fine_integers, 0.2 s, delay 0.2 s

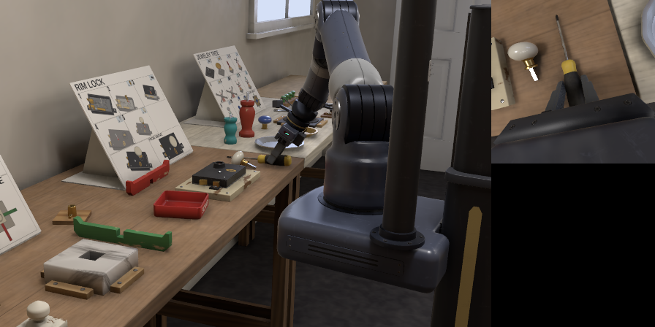R 494 -476 781, 50 7 -87, 17 -99 2, 33. Base. Camera -315 1121 1266, 47 -84 -27, -87 -50 2
49363,-47592,78132,-29967,-2569,-8067,3277,0,0,0

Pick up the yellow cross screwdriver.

49371,-47590,78137,-29961,-2570,-8082,4577,-1,1,0
